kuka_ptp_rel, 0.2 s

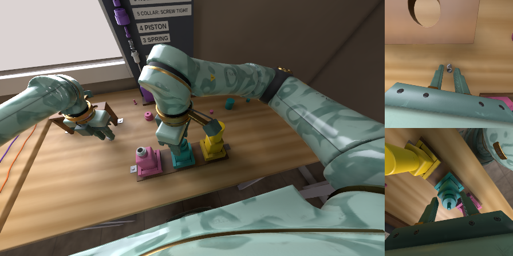R joints 85 16 -71 124 -150 143 170, 340 -30 116, 0 0 -100, -85 52 0, 53. L joints 77 48 -71 107 115 -118 -98, 481 229 30, 1 0 -100, -24 -97 0, 25. Torso joints 280. Base. Camera 160 -18 444, 55 -14 -82, -25 -97 0

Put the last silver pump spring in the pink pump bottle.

R: PTP_REL {A1 2.34, A2 0.30, A3 -1.30, A4 -0.19, A5 4.17, A6 -3.44, A7 -10.81}
R: GRIP(53.3)
L: PTP_REL {A1 -0.20, A2 -0.04, A3 -0.08, A4 -0.04, A5 -0.32, A6 0.11, A7 0.08}
L: GRIP(13.4)
